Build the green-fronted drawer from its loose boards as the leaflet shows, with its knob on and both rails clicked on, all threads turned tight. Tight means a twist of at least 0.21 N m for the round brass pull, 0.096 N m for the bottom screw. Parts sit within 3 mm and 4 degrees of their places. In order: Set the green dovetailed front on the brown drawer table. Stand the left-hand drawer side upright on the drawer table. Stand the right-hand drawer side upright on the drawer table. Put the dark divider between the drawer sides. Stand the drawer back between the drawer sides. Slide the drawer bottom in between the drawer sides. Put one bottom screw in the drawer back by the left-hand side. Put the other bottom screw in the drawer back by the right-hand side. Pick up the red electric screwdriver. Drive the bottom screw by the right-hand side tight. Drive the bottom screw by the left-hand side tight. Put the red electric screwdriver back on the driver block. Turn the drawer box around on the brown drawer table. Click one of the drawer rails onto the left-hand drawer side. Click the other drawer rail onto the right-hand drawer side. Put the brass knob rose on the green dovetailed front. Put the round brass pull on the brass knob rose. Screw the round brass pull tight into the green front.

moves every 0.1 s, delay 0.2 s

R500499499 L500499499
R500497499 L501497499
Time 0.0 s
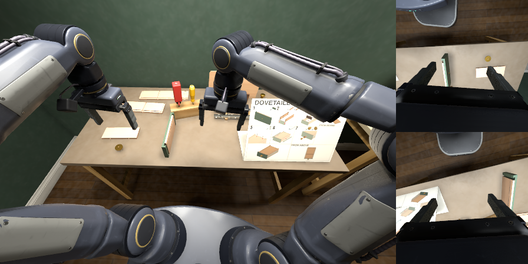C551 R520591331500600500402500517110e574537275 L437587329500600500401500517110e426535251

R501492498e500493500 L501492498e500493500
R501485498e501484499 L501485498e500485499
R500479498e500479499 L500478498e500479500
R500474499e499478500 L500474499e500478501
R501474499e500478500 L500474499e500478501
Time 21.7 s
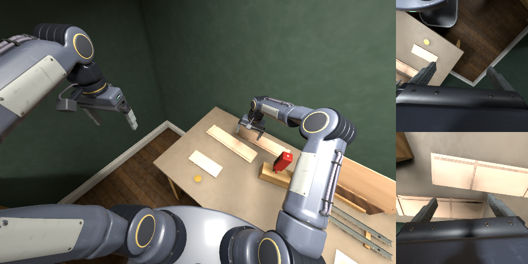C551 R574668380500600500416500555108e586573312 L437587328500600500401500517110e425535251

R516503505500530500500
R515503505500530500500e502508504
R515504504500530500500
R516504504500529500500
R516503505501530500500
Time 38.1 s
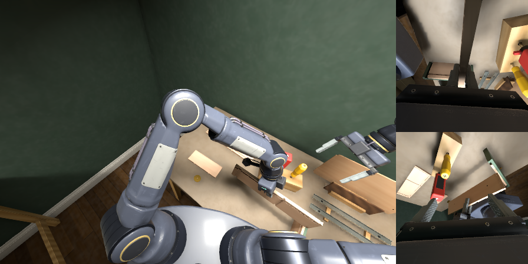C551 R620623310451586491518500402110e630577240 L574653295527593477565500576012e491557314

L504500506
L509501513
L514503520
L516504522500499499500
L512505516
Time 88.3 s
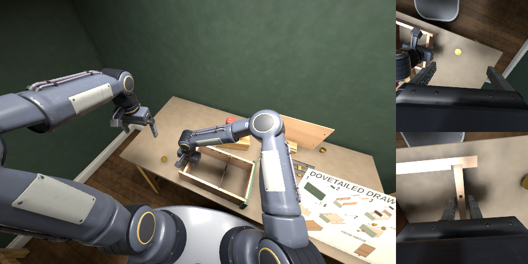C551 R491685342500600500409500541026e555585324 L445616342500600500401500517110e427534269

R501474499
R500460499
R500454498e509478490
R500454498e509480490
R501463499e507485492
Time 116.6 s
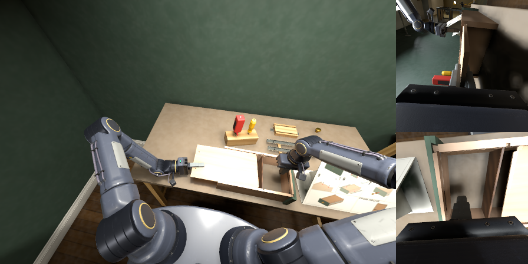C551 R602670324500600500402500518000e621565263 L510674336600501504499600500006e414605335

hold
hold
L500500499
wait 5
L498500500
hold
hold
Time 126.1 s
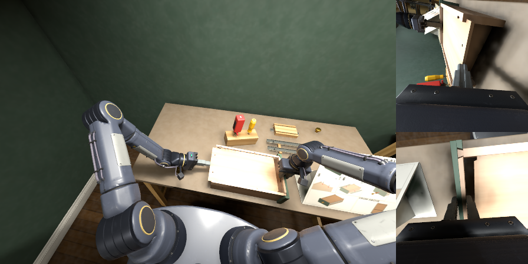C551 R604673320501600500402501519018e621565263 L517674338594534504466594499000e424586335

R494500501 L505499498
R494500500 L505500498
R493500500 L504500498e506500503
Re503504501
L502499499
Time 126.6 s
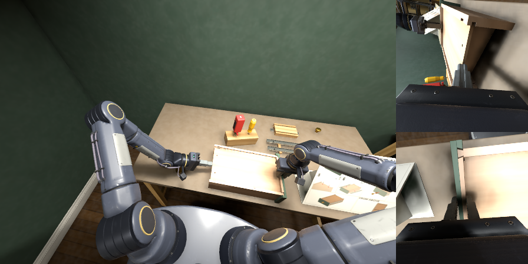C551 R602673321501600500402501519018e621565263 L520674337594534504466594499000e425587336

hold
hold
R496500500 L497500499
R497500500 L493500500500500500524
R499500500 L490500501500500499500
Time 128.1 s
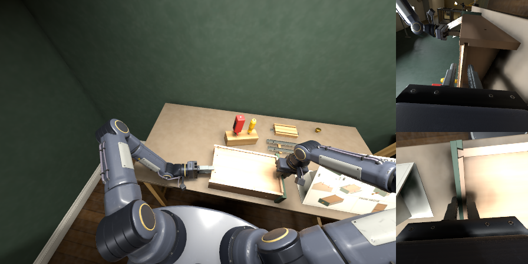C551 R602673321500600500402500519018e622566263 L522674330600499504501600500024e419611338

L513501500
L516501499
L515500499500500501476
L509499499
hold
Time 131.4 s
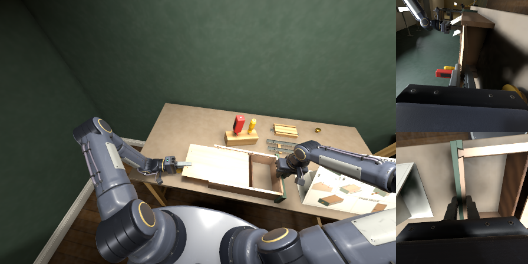C551 R602673321500600500402500519018e622566263 L492675338600500503500600500006e409601331

L495499500
hold
hold
L491498501
L481498503
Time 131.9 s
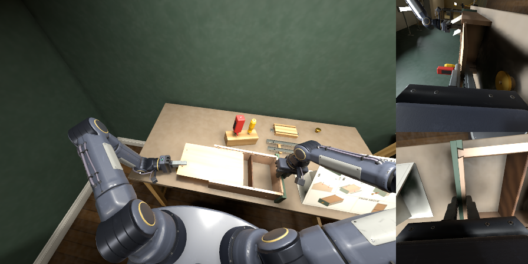C551 R602673321500600500402500519018e622566263 L487675339600500503500600500006e407600329

L477499504
L477499504
L478499503
L478499503
L478499503
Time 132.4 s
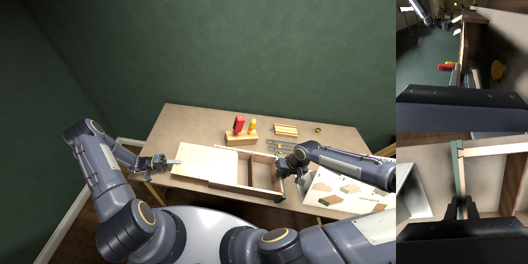C551 R602673321500600500402500519018e622566263 L478675340600500503500600500006e404599327

L477499504
L477499504
L477499504
L478499503
L479499503
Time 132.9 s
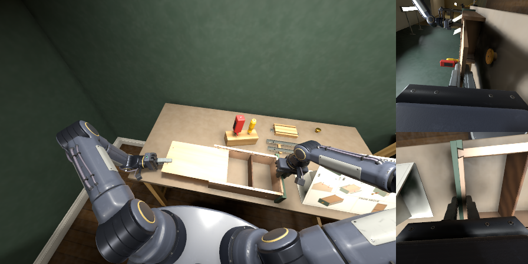C551 R602673321500600500402500519018e622566263 L466675343600500503500600500006e401599324

L479498504
L479499503e497504498
L480499503e498504499
L482499503
L483499503
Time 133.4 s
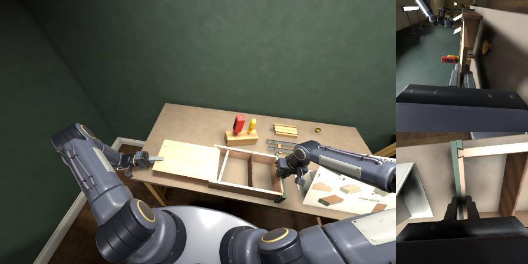C551 R602673321500600500402500519018e622566263 L453675345600500503500600500006e398600322

L483498502
L484493502501500501500
L486488502501500503500
L489481501501500506500
L491477500502499507500
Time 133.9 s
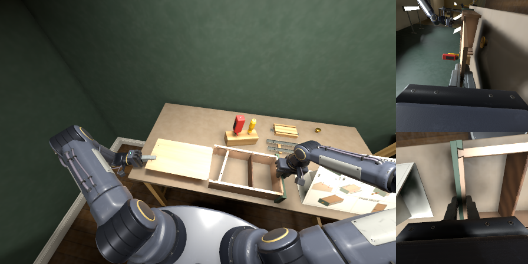C551 R602673321500600500402500519018e622566263 L445674347600501503499600500006e397600320

L492474500502500507500
L492476500502500506500
L495484500
hold
hold
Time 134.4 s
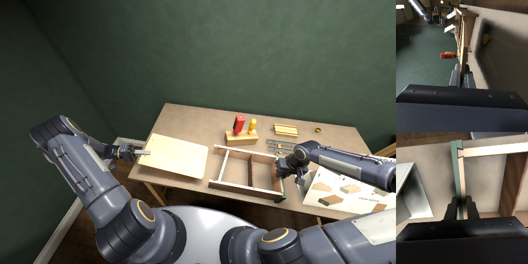C551 R602673321500600500402500519018e622566263 L440663348599516504484599503006e399583316

L500499499500500499500
R500500499500500500520
hold
hold
hold
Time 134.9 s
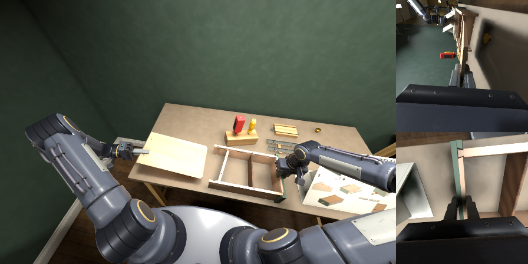C551 R602673321500600500402500519018e622566263 L439662348598517504483598503006e399582316

hold
hold
R500497499
R500489499
R498479499
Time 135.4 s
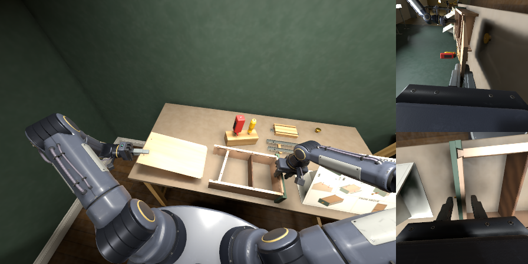C551 R602673321500600500402500519038e622566263 L439662348598517504483599503006e399582316

R489473501500501500500
R476473503
R461484505500503500500e490493512
R448496507500504500500e492500525
R443503508500504500500e492505534
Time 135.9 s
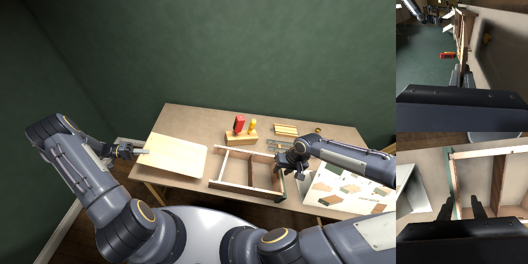C551 R595662322500600500402500520038e618559261 L439662348598517504483599503006e399582316

R442504508500504500500e489506538
R443504507500504501500e486507539
R443503508500504501500e482508541
R442503508500504501500e478509542
R443503508501504500500e474510542
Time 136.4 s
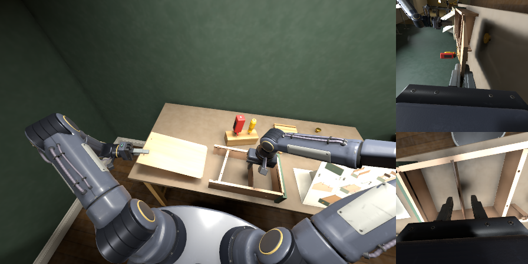C551 R565664326500600500404500528038e612561278 L439662348598517504483598503006e399582316

R444504507501505500500e470510541
R448506506500504501500e468511537
R464509505500503501500e476511527
R483512502e488510517
R496508500
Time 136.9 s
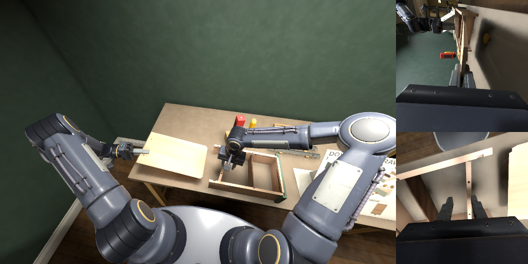C551 R535667331500600500406501535038e595567302 L439662348598517504483599503006e399581315

hold
hold
hold
R501511499
R501523499500501500500
R501526499 L501498499
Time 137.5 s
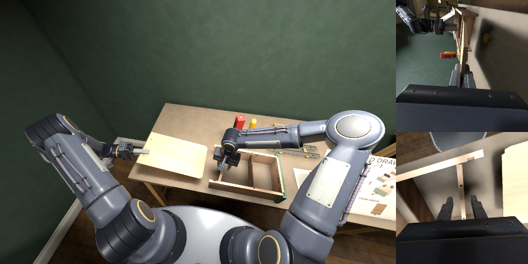C551 R533670331500600500407500536038e594569304 L439662348599517504483599503006e399582315

R501521499
R501520499e499514509
R501519499501500500462e499515509
R501511499
hold
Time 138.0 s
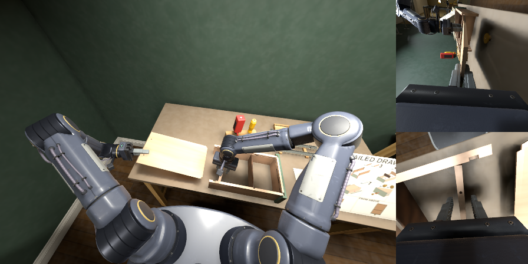C551 R534682331500600500407500536038e592575310 L439662348598517504483599503006e399582315

hold
hold
R501500499
hold
hold
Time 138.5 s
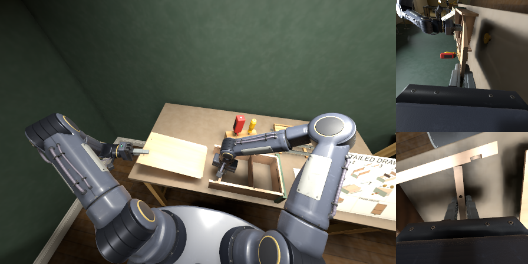C551 R534685331500600500407500536012e592577311 L439662348598517504483599503006e399582315

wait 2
R501492499
R501484499
R500478499
R500475499
R500470499
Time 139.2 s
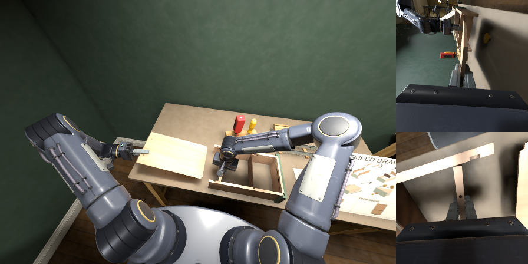C551 R534680331500600500407500537012e592575310 L439662348599517504483599503006e399582315

R501467499
R501465499e506485485
R501465499
R501472499
R500479499
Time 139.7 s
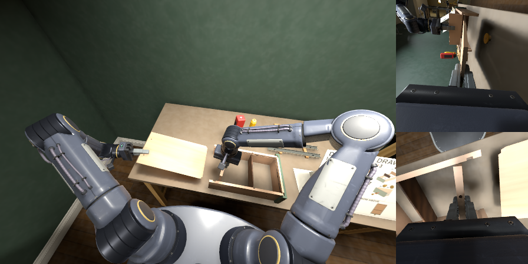C551 R534664331500600500407500537012e594566302 L439662348599517504483599503006e399582315

R500488499
hold
hold
hold
hold
hold
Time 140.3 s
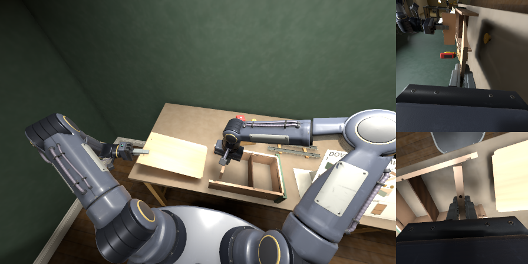C551 R533657331500600500407500537012e595562298 L439662348598517504483599503006e399582315

R502500499
hold
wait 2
R500490512500499500500
R500480526500498500500
R500476541500497500500e495509511
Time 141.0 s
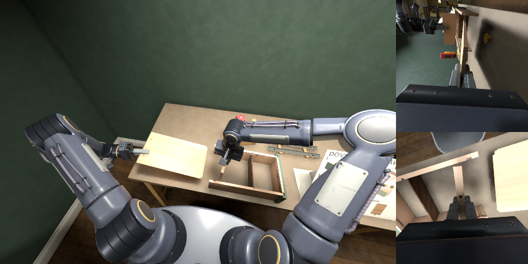C551 R534657332500600500407500536012e595562298 L439662348598517504483599503006e399582316

R500478553501495500500e491515518
R501486559501495500500e486521525
R501495562501495500500e481525529
R501505562501495500500e477529531
R500514561502495499500e473533531
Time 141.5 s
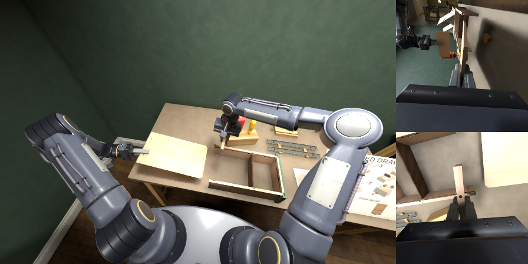C551 R534647361500600500404500529012e589570308 L439662348598517504483599503006e399581315

R501525554502496499500
R501534544502497500500
R501536526502498500500
R500534508
R500533499
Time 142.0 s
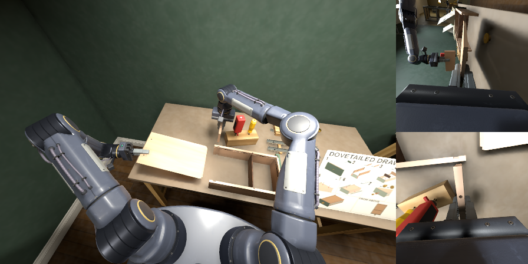C551 R534659386500600500403500522012e578585320 L439662347598517504483599503006e399582315

R500533497e501520505
R501527497
R501520498
R501510499
hold
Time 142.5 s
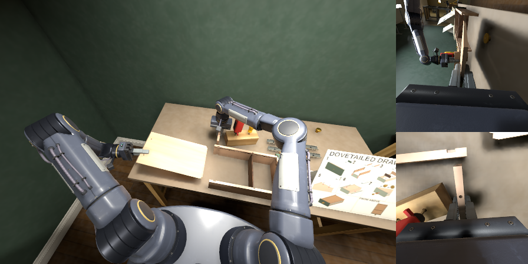C551 R533675386500600502402500522012e577594323 L439662347598517504483599503006e399581315

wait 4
R500498498
hold
hold
hold
R500499495
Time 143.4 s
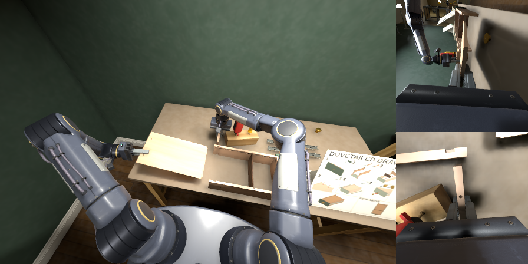C551 R533677386500600502402500522012e577595324 L439662347598517504483599503006e399581315

R499499491
R499499490
R500499492
R500499494
R500499495
hold
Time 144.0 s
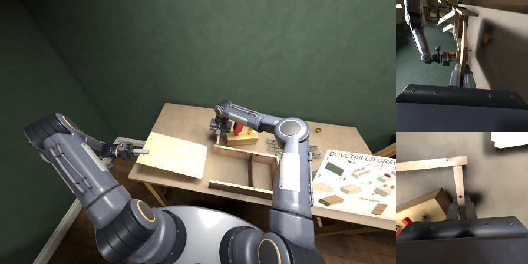C551 R533677383500600502402500522012e578594323 L439662347599517504483599503006e399581315

R501497498
R501491501
R501482504
R501471503
R501464500
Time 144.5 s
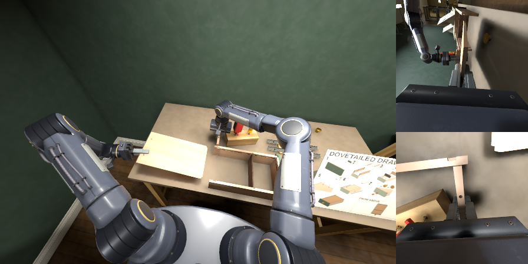C551 R533676382500600502402500522012e579593322 L439662347598517504483599503006e399581315

R500463494e503484494
R497467486
R494480471500499500500
R490493458
R488499451
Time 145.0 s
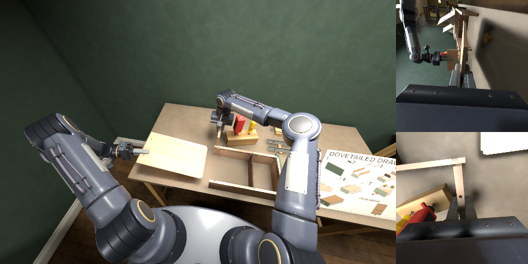C551 R532659381500600502402500522012e580584319 L439662347599517504483599503006e399581315

R488499449499499500500e511484488
R488499450e509486489
R488500450e506486489
R488500449e503485489
R489500451500499500500e501486490
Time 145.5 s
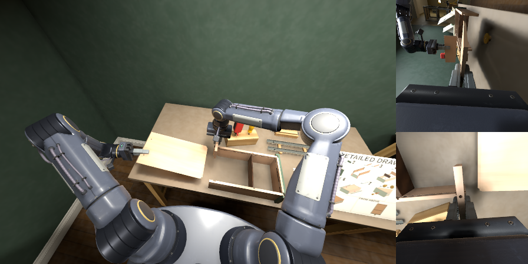C551 R526658357501600502402500520012e585574312 L439662348599517504483599503006e399582315

R490499458
R493499469
R496499483
R499500493
hold
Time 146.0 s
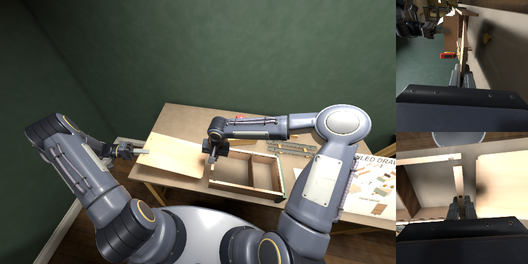C551 R520658335501600502402501519012e586566307 L439662348599517504483599503006e399581315

hold
R509501498499500501500
R516503497
R515506497
R507507498500500500500
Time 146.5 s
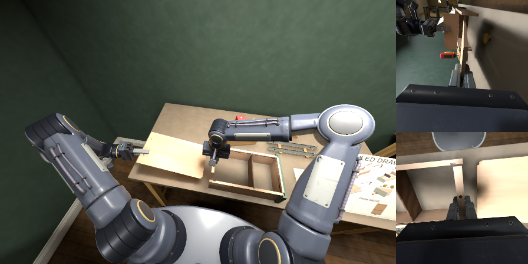C551 R523659333500600500402500519012e588566306 L439662348599517504483599503006e399581315

R502508499
R501507499
R501506499
R501505498
R501503498
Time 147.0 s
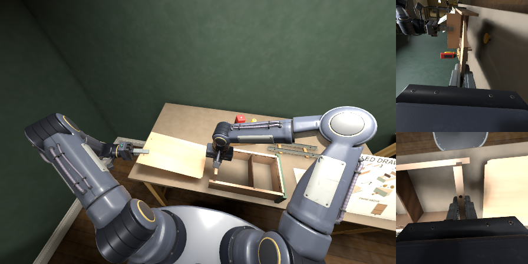C551 R525663333500600500402500519012e589567306 L439662348598517504483599503006e399581315

hold
hold
R501511499e500510507
R501522499
R501527499
